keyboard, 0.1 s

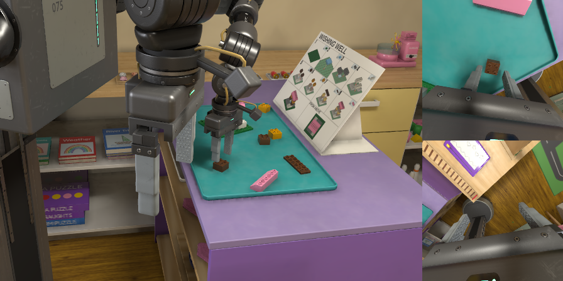R -34 287 478, 0 100 0, -26 0 -96, 110. L 61 604 1135, 0 100 0, -59 0 -81, 45. Base. Camera 1437, 2 45 89, 100 -5 0

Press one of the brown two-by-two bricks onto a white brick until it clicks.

L> f7
